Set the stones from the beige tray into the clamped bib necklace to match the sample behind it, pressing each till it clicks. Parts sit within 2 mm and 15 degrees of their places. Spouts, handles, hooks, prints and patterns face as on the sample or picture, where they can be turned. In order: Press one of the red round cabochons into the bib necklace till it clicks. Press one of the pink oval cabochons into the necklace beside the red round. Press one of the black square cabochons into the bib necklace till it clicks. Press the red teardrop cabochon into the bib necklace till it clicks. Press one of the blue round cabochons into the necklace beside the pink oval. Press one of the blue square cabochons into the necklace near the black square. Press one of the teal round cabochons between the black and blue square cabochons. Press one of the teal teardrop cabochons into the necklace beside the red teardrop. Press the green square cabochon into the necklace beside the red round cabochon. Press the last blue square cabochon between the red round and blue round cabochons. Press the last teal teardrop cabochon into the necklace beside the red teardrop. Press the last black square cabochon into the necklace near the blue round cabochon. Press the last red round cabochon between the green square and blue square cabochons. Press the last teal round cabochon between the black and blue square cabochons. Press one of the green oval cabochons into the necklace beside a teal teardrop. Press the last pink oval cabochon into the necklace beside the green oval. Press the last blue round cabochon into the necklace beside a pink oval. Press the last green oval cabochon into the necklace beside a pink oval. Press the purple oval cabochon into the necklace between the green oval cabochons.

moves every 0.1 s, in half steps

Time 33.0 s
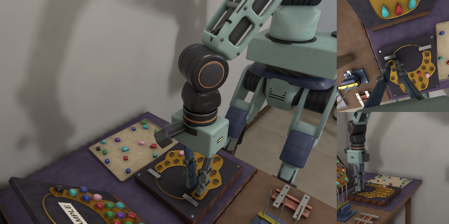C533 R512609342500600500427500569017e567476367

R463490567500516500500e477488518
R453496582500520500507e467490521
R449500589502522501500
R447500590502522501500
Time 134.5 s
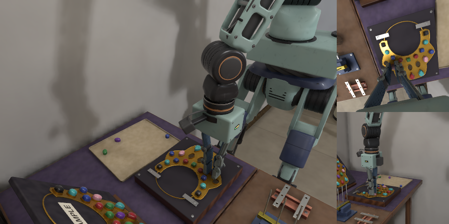C533 R524613355500600500426500567012e567469371

R500520500
R500512500
R500506500
R500498500
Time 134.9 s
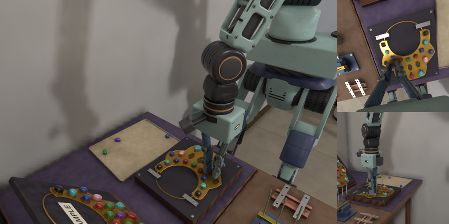C533 R524613355500600500426500567012e568469371

hold
hold
R498496499
hold
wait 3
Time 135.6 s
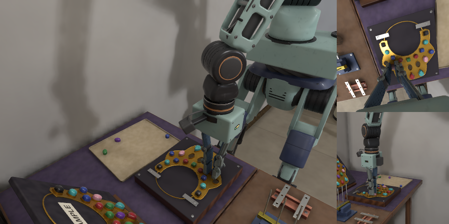C533 R524613355500600500426500567012e568469371

R500494500500500500510
R500494500500500500504
R500492500
R501492503
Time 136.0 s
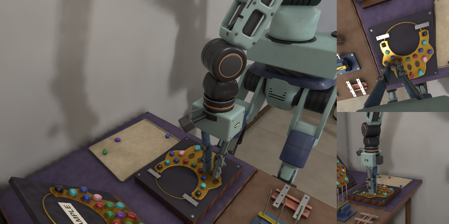C533 R524612355500600500426500568016e568468372

R494486512
R483482527
R468484549e480486521
R453492573
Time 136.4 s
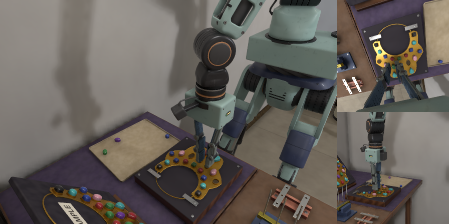C533 R519608363500600500426500567016e566465375

R445500589
R440500595
R440504595
R439512592
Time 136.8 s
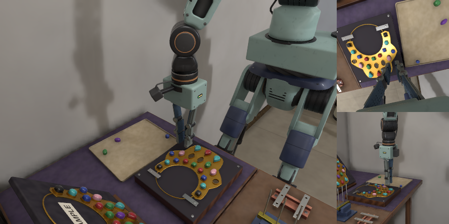C533 R508608380500600499426501567016e553463384

R441520591502502501500e435516538
R445524584e440520537
R455524569e449520532
R472520546500500500500e464518522
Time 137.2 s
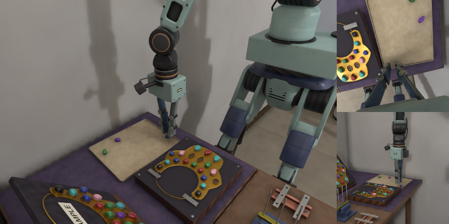C533 R495614400500600500427500568016e539467393

R484512523
R494508508
hold
hold
